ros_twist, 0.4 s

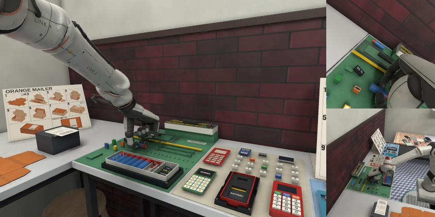R 682 217 4, 0 1 -100, 100 -3 0, 2, tips 24 49 154, 26 83 157, 9 61 95, -14 58 85, -30 57 77. Base. Camera 97 -271 309, 83 53 -20, 53 -85 -3

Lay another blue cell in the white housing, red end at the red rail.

twist: {linear: {x: -0.021, y: -0.022, z: 0.087}, angular: {x: -0.01, y: -0.02, z: 0.26}}
gripper: {position: 0.000}
thumb: {thumb_x: -0.001, thumb_y: 0.003, thumb_z: 0.000}
index: {index_x: 0.000, index_y: 0.000, index_z: 0.000}
middle: {middle_x: 0.000, middle_y: 0.002, middle_z: -0.010}
ring: {ring_x: -0.002, ring_y: 0.001, ring_z: -0.006}
little: {little_x: -0.001, little_y: 0.003, little_z: -0.008}
cmd_vel: {linear: {x: 0.000, y: 0.000}, angular: {z: 0.000}}
